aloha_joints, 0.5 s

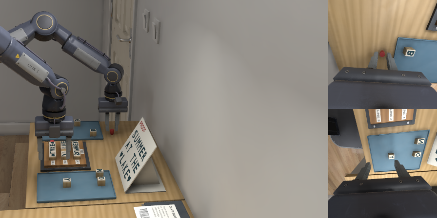R joints -9 35 8 106 -33 49 -59, 436 -111 111, 0 0 -100, 98 17 0, 70. L joints 20 57 15 65 -37 60 -73, 596 320 28, 0 0 -100, -98 -17 0, 25. Torso joints 498. Base. Camera 644 -1494 796, 8 93 -35, 100 -6 8
[0.345, 0.992, 0.255, 1.142, -0.654, 1.044, -1.266, 0.23, -0.166, 0.619, 0.148, 1.857, -0.568, 0.861, -1.038, 0.63, 0.498, 0.000, 0.000, 0.000]

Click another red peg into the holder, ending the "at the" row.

[0.347, 1.005, 0.251, 1.139, -0.656, 1.035, -1.265, 0.00, -0.166, 0.619, 0.148, 1.858, -0.568, 0.861, -1.037, 0.63, 0.498, 0.000, 0.000, 0.000]
